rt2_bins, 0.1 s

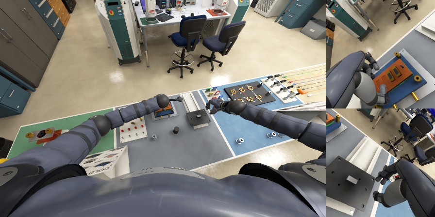R 489 -318 98, 0 0 -100, 98 21 0, 23, tips 15 28 124, 24 66 126, 6 66 125, -10 40 66, -21 39 59. L 549 0 77, -1 0 -100, -99 -14 1, 23, tips 16 -20 107, 16 -73 108, 7 -43 69, -10 -41 61, -22 -40 54. Base. Head 0 59. Camera 119 -1 735, 52 0 -85, -1 -100 0

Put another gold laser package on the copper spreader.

0 128 128 128 128 128 128 194 128 128 128 128 128 128 128 128 128 128 128 128 128 128 128 124 135 128 128 128 114 193 128 128 128 128 128 128 128 128 128 128 128 129 128 128 129 128 128 128 128 128
